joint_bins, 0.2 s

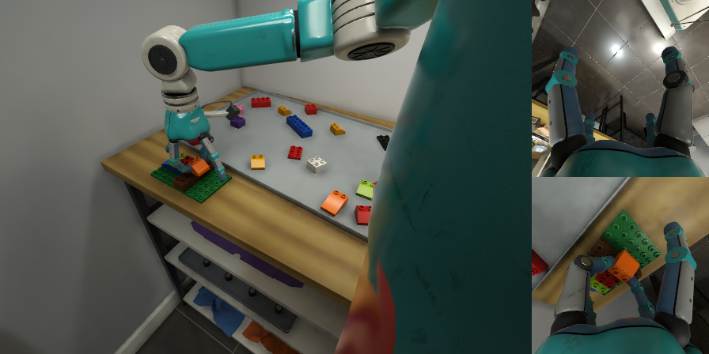R joints 35 46 -43 78 57 -82 -59, 475 -360 51, 0 -1 -100, 5 100 -1, 25, tips 0 -19 122, 75 0 122, 0 20 122, -83 0 119. L joints -55 49 40 137 -113 93 -88, 99 518 185, 0 0 -100, 0 -100 0, 126, tips 0 73 123, 73 0 123, 0 -73 123, -73 0 123. Torso joints 590. Base. Head -58 40. Camera 121 -72 374, 41 -65 -64, -85 -53 0

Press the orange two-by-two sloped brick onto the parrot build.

128 127 128 126 128 129 127 21 128 128 128 128 128 128 128 128 128 128 128 128 128 128 128 128 128 128 128 255 128 128 128 128 128 128 128 128 128 128 128 128 128 128 128 128 128 128
